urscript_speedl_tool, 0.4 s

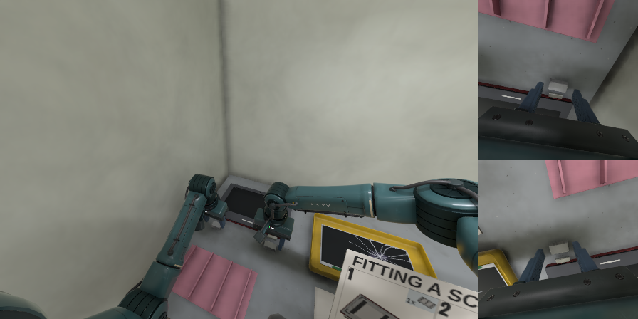R 103 546 336, 0 100 0, -92 0 39, 56. L -90 545 417, 7 98 17, -92 0 39, 56. Base. Camera 589, 0 55 84, 100 0 0

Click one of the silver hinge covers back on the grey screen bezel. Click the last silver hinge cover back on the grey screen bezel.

speedl(in_tool([-0.002, 0.000, 0.057, 0.00, 0.00, 0.02]), a=5) # right
rq_move(126) # right
speedl(in_tool([0.010, 0.000, 0.057, 0.00, 0.00, 0.02]), a=5) # left
rq_move(124) # left
set_base([0.000, 0.000, 0.000])
